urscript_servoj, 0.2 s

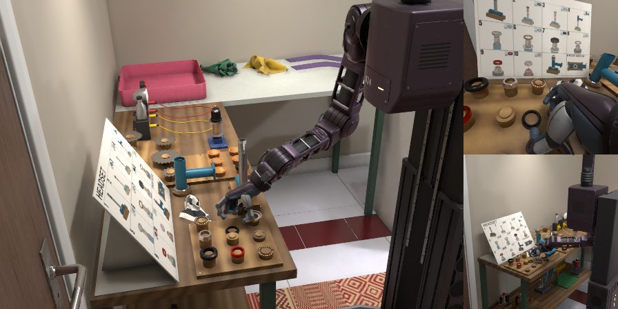R joints -2 19 -31 100 -11 -47 85, 445 -78 833, 27 48 -84, 86 -51 -2, 31, tips 13 9 91, 13 69 91, 5 37 62, -8 34 56, -18 33 50. Torso joints 798. Base. Camera 611 913 1557, -15 -88 -46, -98 19 -4
servoj([-0.0329, 0.3378, -0.5352, 1.7371, -0.1912, -0.8183, 1.4889])
rq_move(157)
set_thumb([0.013, 0.009, 0.091])
set_index([0.013, 0.069, 0.091])
set_middle([0.005, 0.037, 0.062])
set_ring([-0.008, 0.034, 0.056])
set_little([-0.018, 0.033, 0.050])
set_torso([0.798])
set_base([0.000, 0.000, 0.0000])

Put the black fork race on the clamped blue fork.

servoj([-0.0075, 0.2902, -0.5419, 1.6498, -0.2229, -0.7749, 1.4950])
set_thumb([0.013, 0.009, 0.090])
set_middle([0.005, 0.037, 0.063])
set_little([-0.018, 0.033, 0.051])
